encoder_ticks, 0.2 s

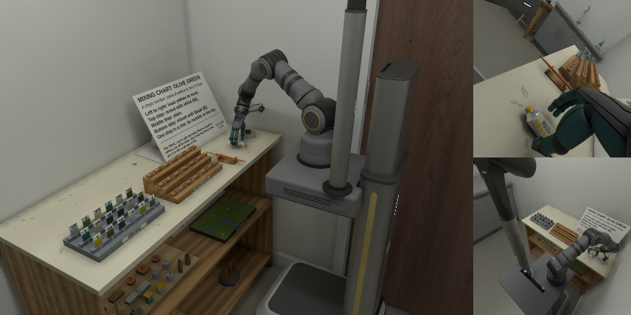R joints 16 53 -19 81 47 78 -145, 462 -126 826, 0 0 -100, -3 100 0, 47, tips 13 9 104, 18 69 105, 3 69 105. Torso joints 536. Base. Camera -331 1160 1535, 47 -75 -46, -86 -52 -3
2227,2649,1829,2966,2583,2941,400,47,13,9,104,18,69,105,3,69,105,536,0,0,2048

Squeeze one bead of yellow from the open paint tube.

2229,2662,1833,2967,2587,2924,394,48,12,9,104,18,69,105,3,69,105,536,0,0,2048
